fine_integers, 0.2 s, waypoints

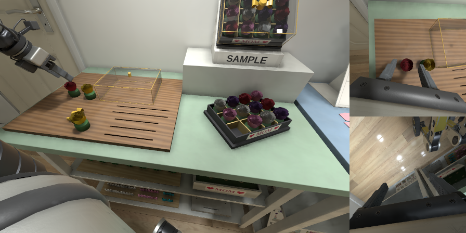R 221 -360 93, 0 0 -100, 0 100 0, 110. L 301 648 103, 50 6 -87, 12 -99 0, 57. Base. Head 32 42. Camera 111 44 343, 62 39 -68, 53 -85 0
22051,-35996,9324,4,-31409,-6,11000,30071,64786,10292,-29964,-1836,-8042,5724,0,0,0,5611,7414

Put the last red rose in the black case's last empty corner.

22053,-35995,9327,6,-31411,-5,11000,30069,64805,9692,-30063,-1382,-8070,5724,1,3,0,5609,7414
